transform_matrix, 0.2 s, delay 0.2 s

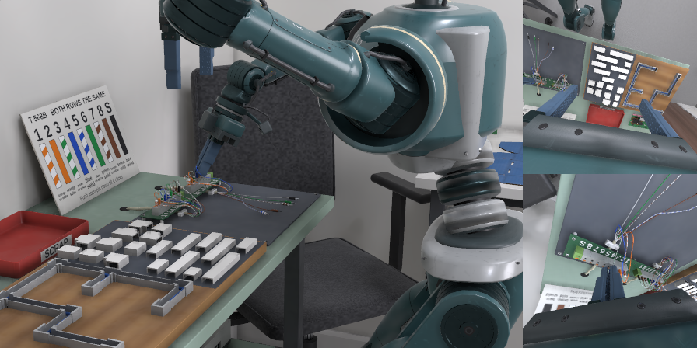R 496 -154 857, 34 32 -88, -69 72 -1, 4. L 354 200 1126, 0 0 -100, 0 100 0, 110. Base. Camera -212 1418 1376, 33 -90 -29, -94 -35 1
right matrix: -0.632 -0.694 0.344 0.496 -0.616 0.720 0.320 -0.154 -0.469 -0.010 -0.883 0.857; gripper: 0.004
left matrix: -1.000 -0.002 0.000 0.354 -0.002 1.000 0.000 0.200 0.000 0.000 -1.000 1.126; gripper: 0.110
base: 0.000 0.000 0.000

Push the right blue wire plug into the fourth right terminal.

right matrix: -0.633 -0.694 0.343 0.496 -0.616 0.720 0.319 -0.154 -0.468 -0.009 -0.884 0.852; gripper: 0.000
